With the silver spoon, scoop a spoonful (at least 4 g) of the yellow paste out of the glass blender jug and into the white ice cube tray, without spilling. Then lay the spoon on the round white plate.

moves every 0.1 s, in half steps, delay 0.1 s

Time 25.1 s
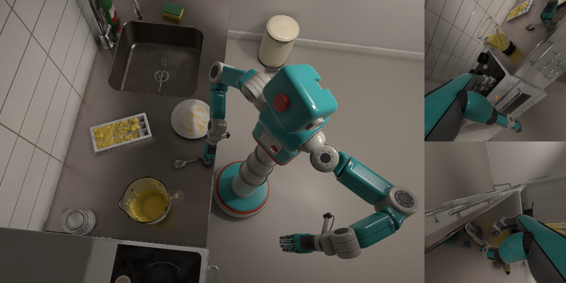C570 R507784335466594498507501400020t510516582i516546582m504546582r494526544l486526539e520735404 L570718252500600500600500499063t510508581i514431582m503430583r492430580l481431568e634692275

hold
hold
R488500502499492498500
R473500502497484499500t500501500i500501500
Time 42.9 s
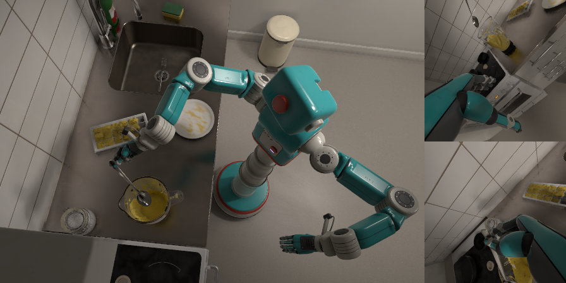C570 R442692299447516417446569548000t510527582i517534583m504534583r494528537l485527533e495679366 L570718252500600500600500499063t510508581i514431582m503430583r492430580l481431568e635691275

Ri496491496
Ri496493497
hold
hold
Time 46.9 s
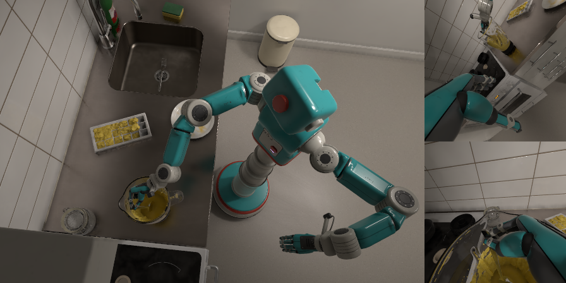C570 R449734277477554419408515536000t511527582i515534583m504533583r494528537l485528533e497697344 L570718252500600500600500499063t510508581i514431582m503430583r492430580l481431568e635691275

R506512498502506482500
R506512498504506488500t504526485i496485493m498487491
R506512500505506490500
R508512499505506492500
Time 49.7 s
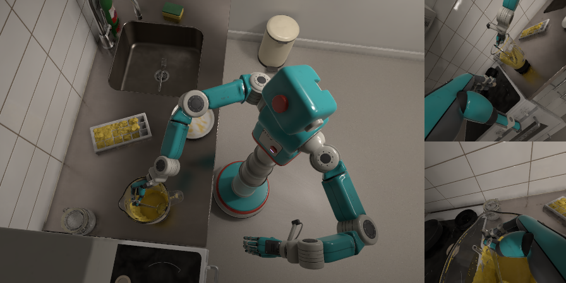C570 R450729280481544413412531535000t511526582i516533583m504532583r494528537l485528533e494694352 L539713251482597513598519492063t510508581i514431582m503430583r492430580l481431568e607706258

R488458526487514488500 L434488501509506512500
R483460530487518481500 L434488501507506512500
R480466531485518476500 L435488503507504512500
R479472529482518475500 L435488503507504512500
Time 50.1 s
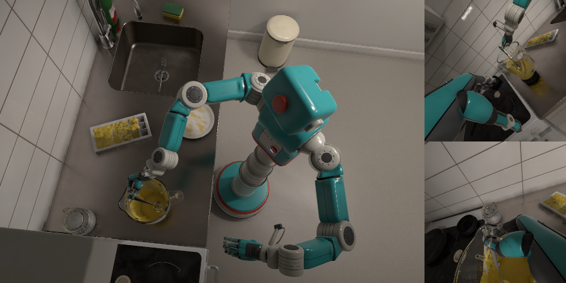C570 R447721285475538411420544541000t510526582i516533583m504532583r494528537l485528533e493690357 L524711251474595520595528490063t510508581i514431582m503430583r492430580l481431568e593708256

R481478528482516475500 L436488500507504512500
R483484528482514475500 L436488500507504512500
R483488530482514475500 L436488500507504512500
R486488531482514475500 L436488500507504512500
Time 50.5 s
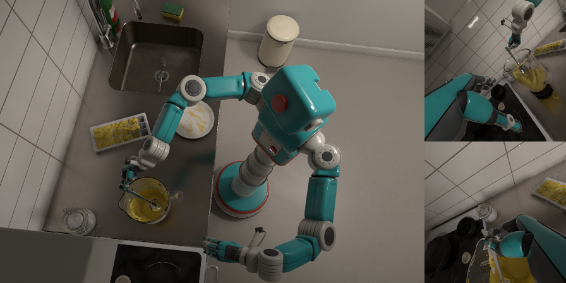C570 R442717290471531409435563542000t510526582i516533583m504533583r494528537l485528533e493690360 L510708250467591526592537489063t510508581i514431582m503430583r492430580l481431568e579707258

R490486529480512475500 L438488500507504512500
R495490527478510476500 L449488500506504511500
R499494526478510476500 L463490503505504507500
R502484529477514479500 L481496505
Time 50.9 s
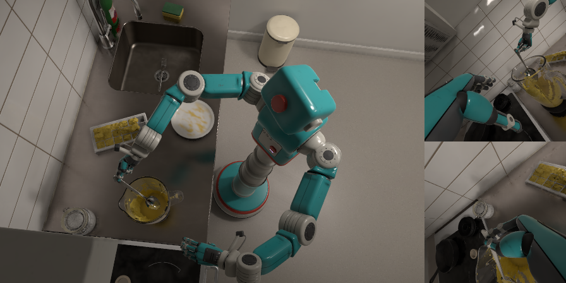C570 R439715296468523408452580536000t510526582i516533583m504533583r494528537l485528533e492691365 L497706250461586532589545488063t510508581i514431582m503430583r492430580l481431568e566702263

R504470533479516482500 L498500505501500502500
R503454531482514487500
R501442525488512492500t504527484i497491496
R500446517493508494500
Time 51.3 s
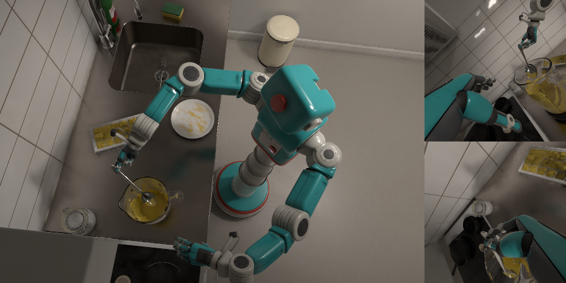C570 R438707302461514409466589528000t509526582i516532583m504534583r494528537l485528533e492689370 L494705250460586533588546488063t510508581i514431582m503430583r492430580l481431568e565701264

R500456513496506495500
R503474508
hold
Rt506526484m498484489
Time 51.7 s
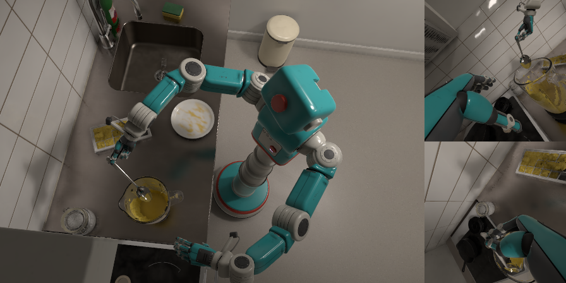C570 R437700304458513410469591527000t508527582i515532583m504534583r494528537l485528533e493687370 L494706250460586533588546488063t510508581i514431582m503430583r492430580l481431568e565701264

hold
hold
hold
R506500500 L508498505
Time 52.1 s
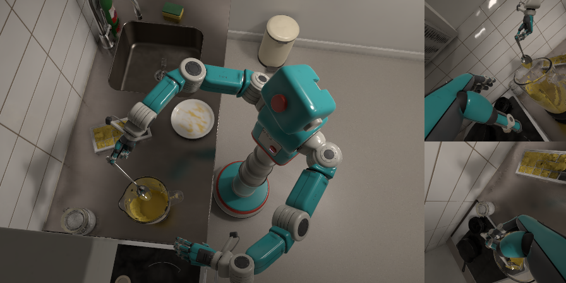C570 R437700304458513410469591527000t508527582i515532583m504535584r494528537l485528533e493687370 L495705250460586533588546488063t510508581i514431582m503430583r492430580l481431568e565701264

R506500498t507526485m498482488 L510500505
R506500498 L510500505
hold
hold
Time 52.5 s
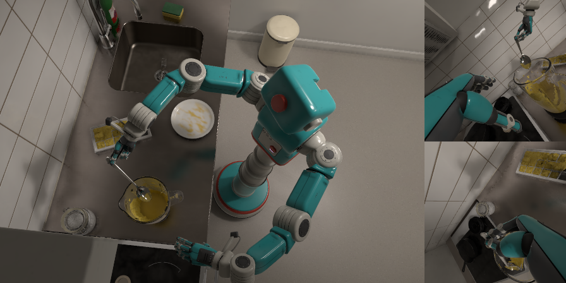C570 R437700304458513410469591527000t509527582i515533583m504535584r494528537l485528533e493687370 L495705250460586533588546488063t510508581i514431582m503430583r492430580l481431568e566702264

R513494495508500510500
R519492487516498520500
R523490483520498525500
R523490481520498525500
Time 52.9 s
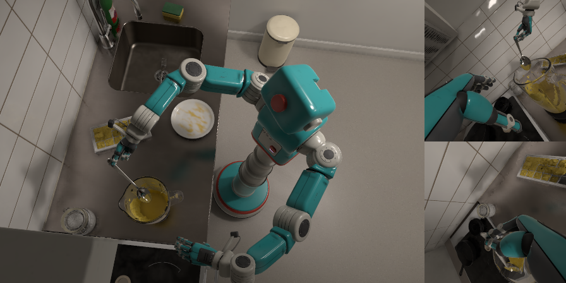C570 R439699302457516411461585534000t509527582i515533583m504535584r494528537l485528533e493685368 L495705250460586533588546488063t510508581i514431582m503430583r492430580l481431568e566702264

R525490480520496525500
R525492480521496527500t508526484
R523496481521496527500
R523500483520496525500
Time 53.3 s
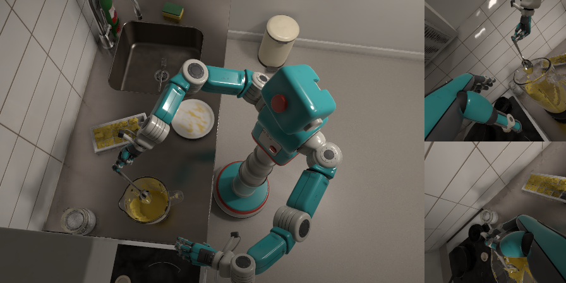C570 R443698298456521412447572544000t509527582i515533583m504535584r494528537l485528533e494682366 L495705250460586533588546488063t510508581i514431582m503430583r492430580l481431568e566702264

R523514481520492525500
R523530481518490525500
R523544481515486524500t505526485i497488495m499485489
R521552482515484522500
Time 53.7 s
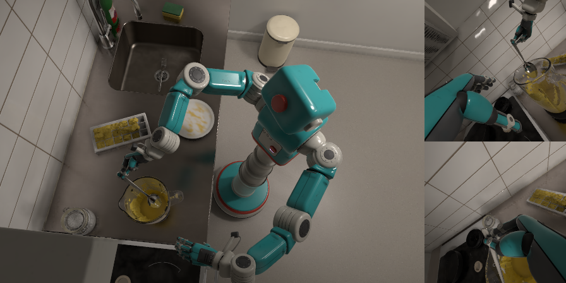C570 R447701293457525413432554550000t512527582i516534583m504533583r494528537l485528533e495682363 L495705250460586533588546488063t510508581i514431582m503430583r492430580l481431568e566702264

R517558483514480520500t503525484i497487494m499486490
R513558484513480517500i497486493m499487491
R512548485511482513500
R510538486511486513500i497488495m499487492
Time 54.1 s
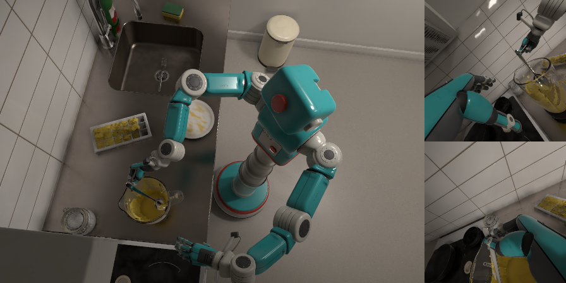C570 R450713289465528411419538544000t512527582i516534583m504532582r494528537l485528533e493687361 L495705250460586533588546488063t510508581i514431582m503430583r492430580l481431568e566702264

R508534486510488511500t503526484i497492496m499487491
R510532486510488511500t503526485i497489496e504512475
R510532486512490510500i497487494
R508530482514492510500
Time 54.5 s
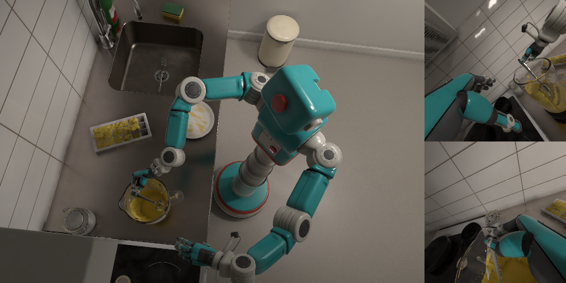C570 R451722284471534410411525538000t511527582i515534583m504532583r494528537l485528533e493691357 L495706250460586533588546488063t510508581i514431582m503430583r492430580l481431568e566702264

R506528483515494507500
R503528484514494503500
R495524487511496496500t502525485i496489495m499487491
R490520491509498490500
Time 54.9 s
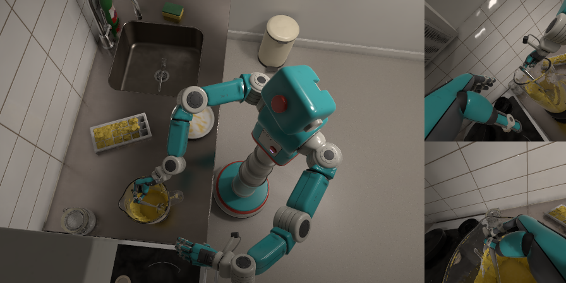C570 R452728280474541413409518536000t512527582i516534583m504532583r494528537l485528533e494693352 L495705250460586533588546488063t510508581i514431582m503430583r492430580l481431568e566702264

R488518492509500490500i496492497
R489514493507500491500i496494498m499485490
R495508498
Ri496491496
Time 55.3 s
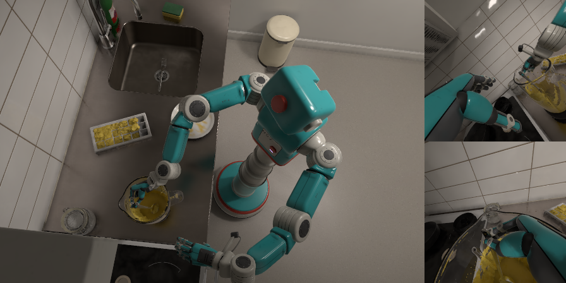C570 R449733278478549415410522537000t511527582i518534583m504534583r494528537l485528533e496695347 L495705250460586533588546488063t510508581i514431582m503430583r492430580l481431568e566702264

hold
hold
hold
hold
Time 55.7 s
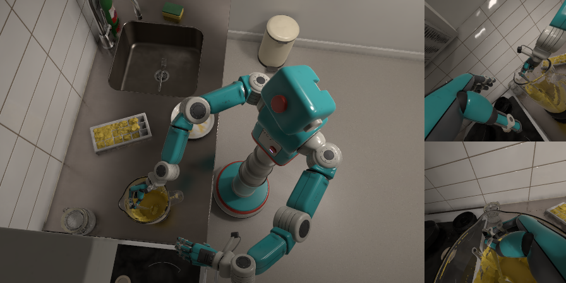C570 R449733277478549416410523537000t510527582i518534583m504534583r494528537l485528533e496696346 L495705250460586533588546488063t510508581i514431582m503430583r492430580l481431568e566702263

R505498507
R505498509
hold
hold
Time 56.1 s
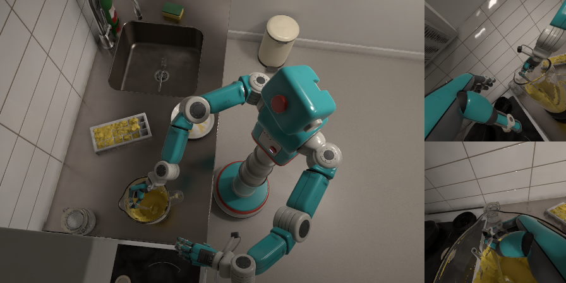C570 R449733278478549416410523537000t510527582i518534583m504534583r494528537l485528533e496696346 L495705250460586533588546488063t510508581i514431582m503430583r492430580l481431568e566702264

hold
hold
R502490512500494504500
R501482519500488511500i495490496
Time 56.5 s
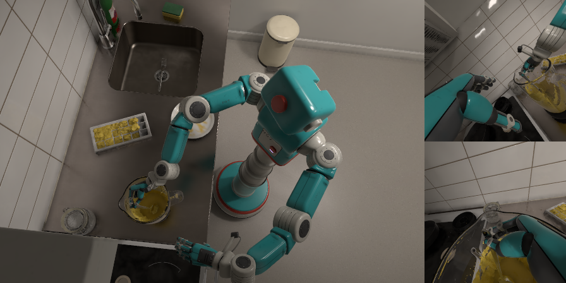C570 R449733278478549415409522536000t510527582i518534583m504534583r494528537l485528533e496695348 L495705250460586533588546488063t510508581i514431582m503430583r492430580l481431568e566702264

R499486515503490518500
R500498506510494520500
R503510490518492513500
R506520481523488504500
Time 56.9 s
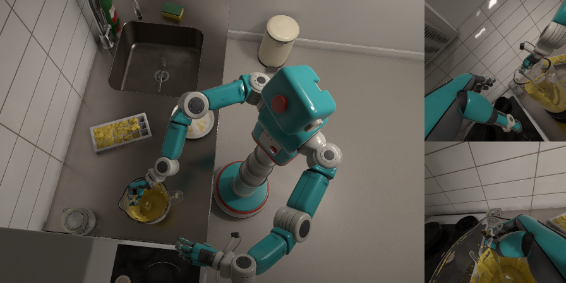C570 R448731279478550416405510531000t510527582i518533583m504534583r494528537l485528533e496695348 L496705250460586533588546488063t510508581i514431582m503430583r492430580l481431568e566702264

R506518483518492496500e513522465
R508512493507500491500
R509508501500508487500
R507506506497510486500t505525485i494490495m499485490
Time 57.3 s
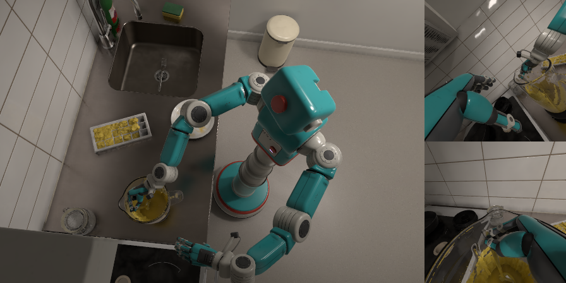C570 R448735275483559421404510528000t510527582i518533583m504534583r494528537l485528533e497697344 L495705250460586533588546488063t510508581i514431582m503430583r492430580l481431568e566702264

R507506506496510484500
R508508504496508484500
R508512505504512488500
R509514507510516492500
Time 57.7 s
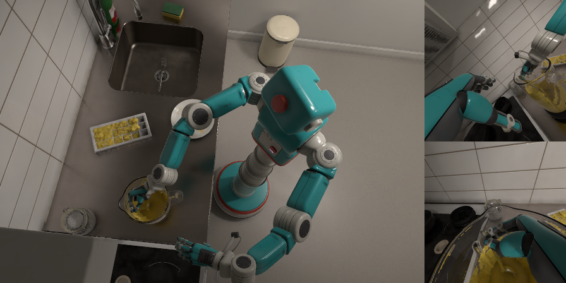C570 R449736275484558420408521534000t511527582i518533583m504534583r494528537l485528533e498698342 L495705250460586533588546488063t510508581i514431582m503430583r492430580l481431568e566702263

R510516505511514494500
R508514505509512495500
R507510508505508496500
R507506508501502497500t500526485m498484489
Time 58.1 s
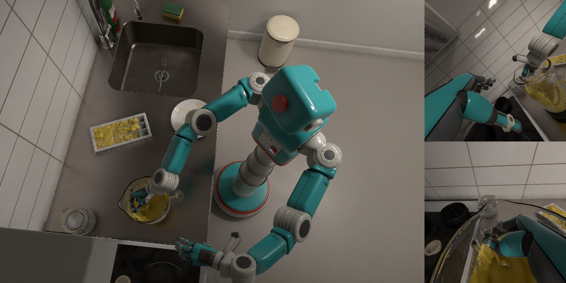C570 R449738275479564427413522545000t514527582i518533583m504534583r494528537l485528533e501700337 L496705250460586533588546488063t510508581i514431582m503430583r492430580l481431568e565702264

R504502511492496496500
R501498515483490495500
R501492515478488493500
R501488515478490493500
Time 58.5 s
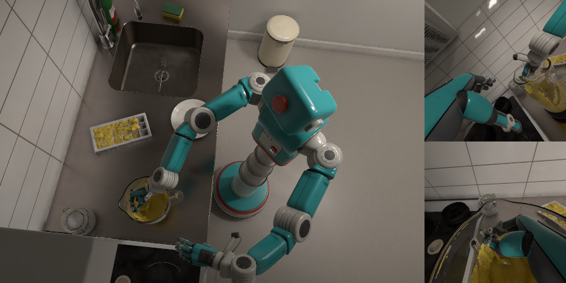C570 R449738276484559421412528539000t512527582i518532583m504534583r494528537l485528533e498699342 L495706250460586533588546488063t510508581i514431582m503430583r492430580l481431568e565702264

R504482516482492496500
R506480517486496497500
R506480517488500496500
R506480517488500496500
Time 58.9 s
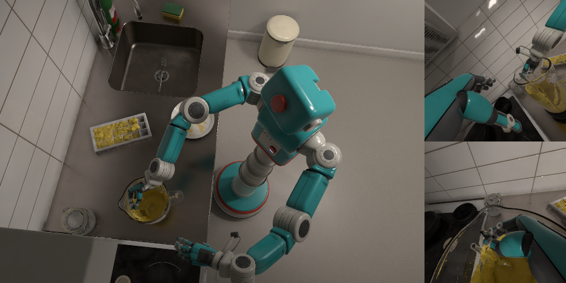C570 R449735278489550414412534532000t511527582i518532583m504534583r494528537l485528533e496697347 L495705250460586533588546488063t510508581i514431582m503430583r492430580l481431568e566702263

R504480518490502497500
R503478518493504498500
R503476518493506498500
R503472520490508497500
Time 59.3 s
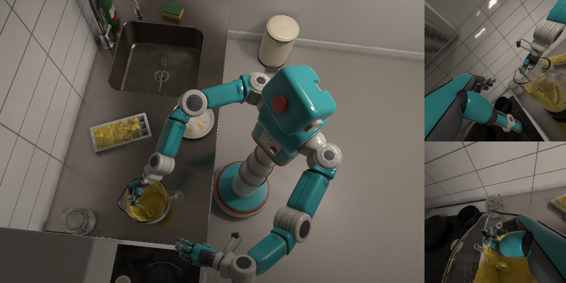C570 R449730280488544411413539531000t512527582i518532583m504534583r494528537l485528533e494695353 L495705250460586533588546488063t510508581i514431582m503430583r492430580l481431568e566702264

R506468528489514498500
R509466535484520497500
R504464539481522494500
R498466541479520491500
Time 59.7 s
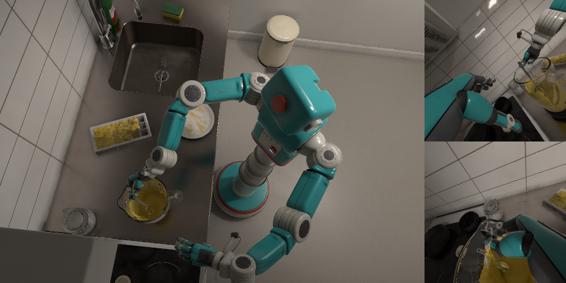C570 R449723285478535409418544536000t512527582i518533583m504534583r494528537l485528533e492692360 L495705250460586533588546488063t510508581i514431582m503430583r492430580l481431568e566702263

R489476534480518482500
R482484526482514475500
R477488524486512473500
R479490523486512473500
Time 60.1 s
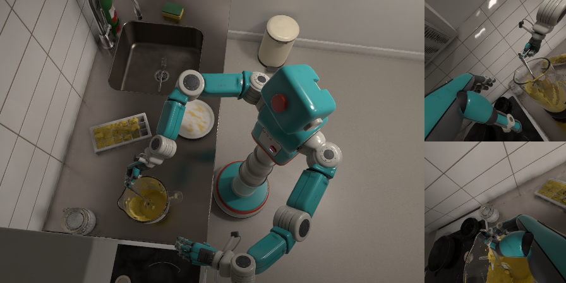C570 R445718292471526408430560539000t512527582i518532583m504534583r494528537l485528533e492691364 L495705250460586533588546488063t510508581i514431582m503430583r492430580l481431568e566702264

R482490526483512472500
R486488526481512473500
R488484526482512475500
R488480526482512475500
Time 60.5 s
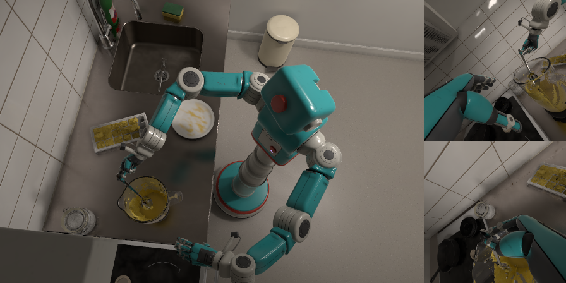C570 R440715297468521408448577536000t512527582i518532583m504534583r494528537l485528533e492691367 L495705250460586533588546488063t510508581i514431582m503430583r492430580l481431568e566702264

R491474522485512478500
R495468521487510481500
R499464520488510485500
R500464517490508489500
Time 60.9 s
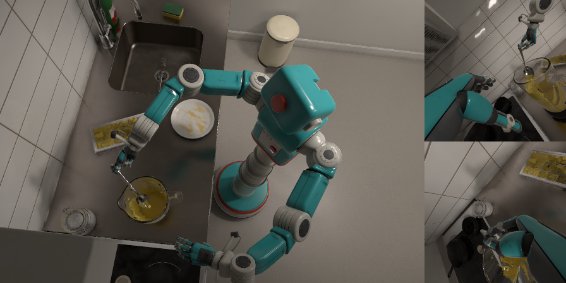C570 R437709301463516409463588530000t512527582i518532583m504534583r494528537l485528533e492690369 L495705250460586533588546488063t510508581i514431582m503430583r492430580l481431568e566702264

R503478509
R506492504499502498500t501525485i494489495m498483488
R504498500
R504498500
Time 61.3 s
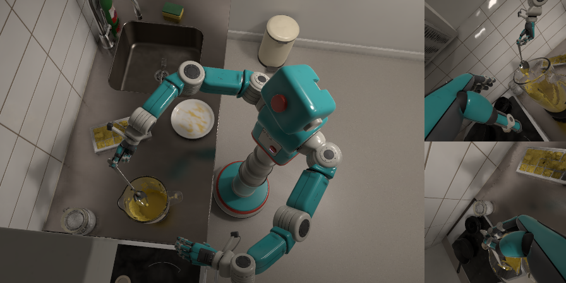C570 R437706303461515409468590529000t511527582i517533583m504534583r494528537l485528533e492689369 L495705250460586533588546488063t510508581i514431582m503430583r492430580l481431568e566702264

hold
hold
hold
hold
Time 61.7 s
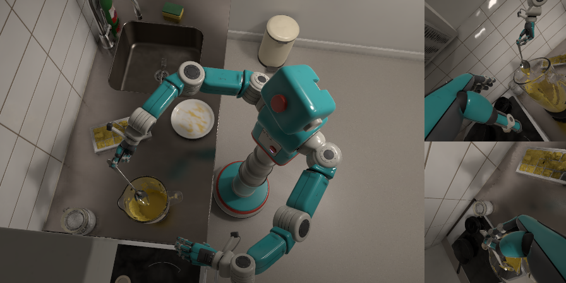C570 R437706303461515409468590529000t511527582i517532583m504534583r494528537l485528533e492689369 L495705250460586533588546488063t510508581i514431582m503430583r492430580l481431568e566702264

R506498500
hold
hold
hold
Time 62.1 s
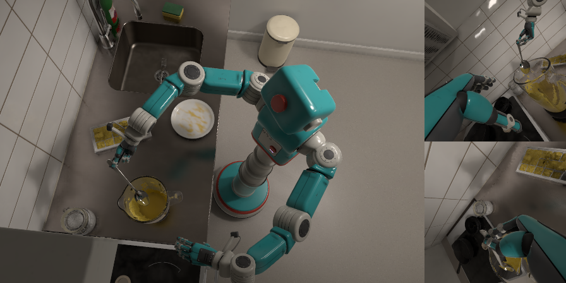C570 R437706303461515409468590529000t511527582i517532583m504534583r494528537l485528533e492689369 L495705250460586533588546488063t510508581i514431582m503430583r492430580l481431568e566702264

R513492495506500511500
R521482488512500521500
R523476483518498525500
R523474483521498527500e509474478
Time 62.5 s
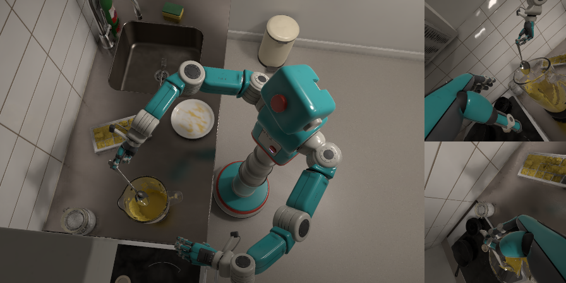C570 R438704301460516410461586533000t511527582i517532583m504534583r494528537l485528533e493688369 L495705250460586533588546488063t510508581i514431582m503430583r492430580l481431568e566702264

R523474483521500528500
R523476483519500529500
R525488482519496529500
R525502480521494527500
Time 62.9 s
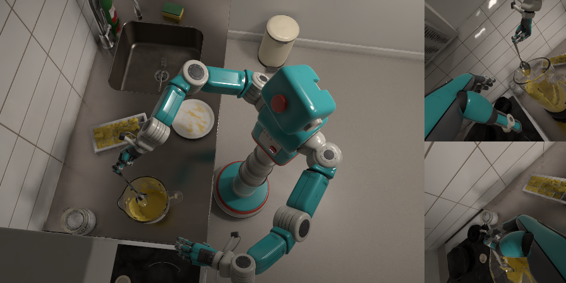C570 R443699296456521413443568545000t511527582i517533583m504534583r494528537l485528533e495682365 L495705250460586533588546488063t510508581i514431582m503430583r492430580l481431568e566702264

R523522481521492527500
R522538479518488525500
R520550480515482524500
R518558480515480522500
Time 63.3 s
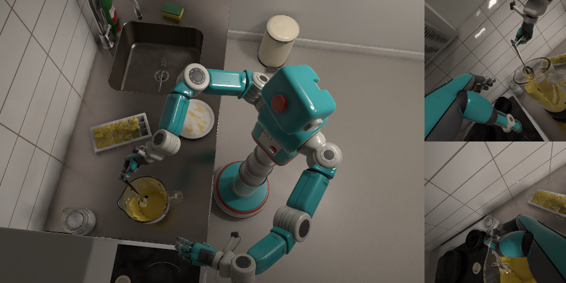C570 R447704291458526413428549549000t511527582i517533583m504534583r494528537l485528533e494683362 L495705250460586533588546488063t510508581i514431582m503430583r492430580l481431568e566702264

R515560484513480519500
R513558482513480517500t500525486
R512552481514480516500
R509546479518480513500
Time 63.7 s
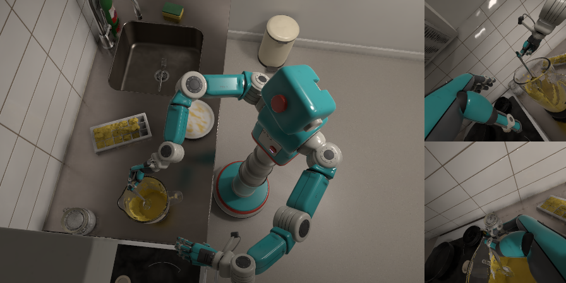C570 R450716287467529410416535542000t511527582i517533583m504534583r494528537l485528533e493688360 L495705250460586533588546488063t510508581i514431582m503430583r492430580l481431568e566702264

R501536480522480502500
R493528481526480495500
R489522481525480493500
R491520482525480493500e511520460
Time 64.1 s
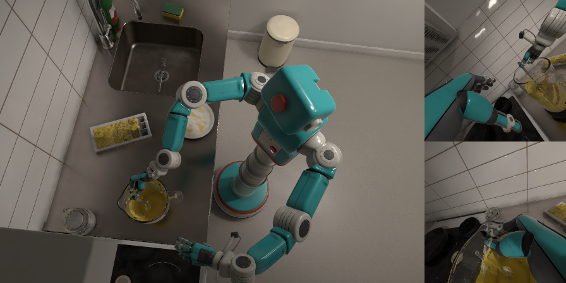C570 R450725282479542412409526534000t511526582i517532583m504533583r494528537l485528533e494691355 L495705250460586533588546488063t510508581i514431582m503430583r492430580l481431568e566702264

R500520487523478498500e506528470
R507526495518476504500
R508524499515480507500
R511520500515484507500
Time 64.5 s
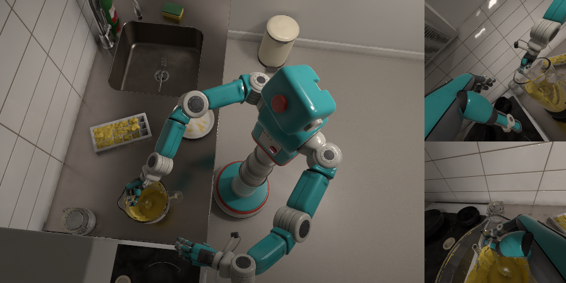C570 R448731279495558419405522521000t511526582i517532583m504533583r494528537l485528533e495695349 L495705250460586533588546488063t510508581i514431582m503430583r492430580l481431568e566702263

R509512501510490505500t501526485i496490495m498485489
hold
hold
hold
